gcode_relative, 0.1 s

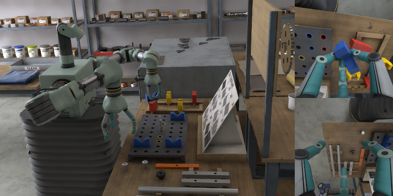R 328 -359 261, 0 0 -100, 50 87 0, 104, tips 0 -60 146, 52 30 147, -52 30 147. L 367 346 125, -3 5 -100, -59 81 6, 15, tips 0 26 146, 5 -9 143, -6 -9 142. Base. Camera 659 -1591 867, -15 92 -35, 99 14 -7

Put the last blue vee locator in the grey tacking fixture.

T1 G91 G1 X0.0 Y0.0 Z0.0 A0.0 B0.0 C0.0 S103.8
T2 G91 G1 X-0.1 Y-15.0 Z-1.4 A-0.2 B-0.1 C-4.0 S0.2
